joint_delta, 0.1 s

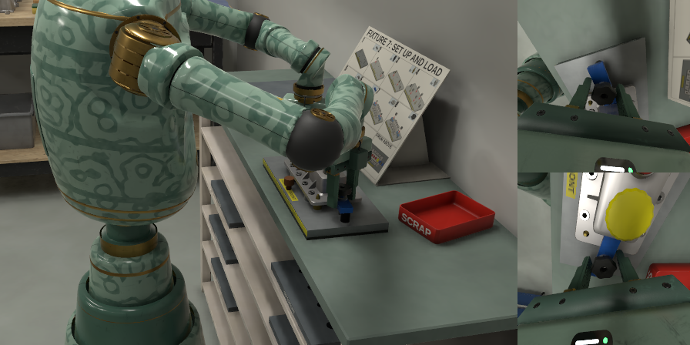R joints 78 39 -87 109 107 -105 -22, 434 -154 61, 1 0 -100, 82 58 1, 44. L joints 74 31 -83 111 108 -113 2, 407 100 62, -1 0 -100, 92 -40 -1, 44. Torso joints 352. Base. Camera 90 -1375 691, 13 90 -42, 99 -13 3

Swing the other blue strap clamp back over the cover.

R505501503505508494477499 L507500496502505502522499
